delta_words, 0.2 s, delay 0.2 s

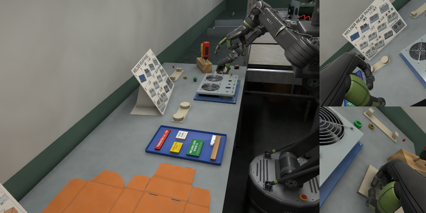R 411 676 1706, -3 100 1, -94 -4 35, 0, tips 18 35 107, 19 54 108, 6 44 70, -10 40 63, -21 39 56. L 338 361 1187, 1 100 0, 94 -1 -35, 61, tips 14 -6 125, 19 -31 88, 4 -132 119, -9 -33 68, -19 -34 62. Base. Camera 690, -3 47 88, 100 7 0

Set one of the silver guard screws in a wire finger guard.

R left 1 up 7t500502499i500498499m500500500r500501499l500500500 L right 0 open 1t500500500i500500500r500500499l501500501 B500500500
